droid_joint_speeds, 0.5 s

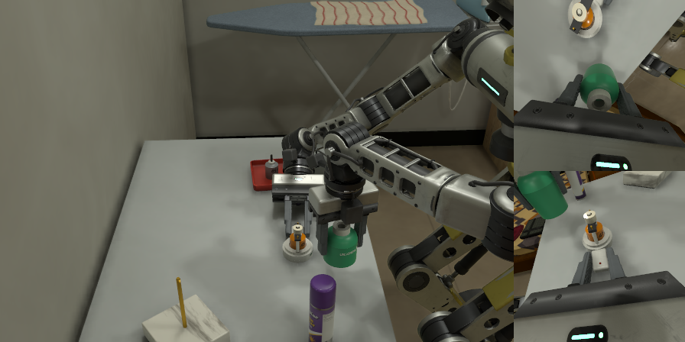R joints 40 19 -47 85 -97 54 -48, 499 56 19, 16 87 -47, 98 -18 0, 27. L joints 93 45 -92 103 92 -90 159, 444 186 87, 0 0 -100, -98 -19 0, 59. Torso joints 225. Base. Camera 662 963 769, -8 -83 -55, -99 11 -3

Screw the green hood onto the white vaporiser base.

[0.00, 0.00, 0.00, 0.00, 0.00, 0.00, 0.00, 0.84, 0.06, -0.59, 0.08, -0.66, 0.06, -0.11, -0.07, 0.53, 0.000, 0.000, 0.000, 0.000]
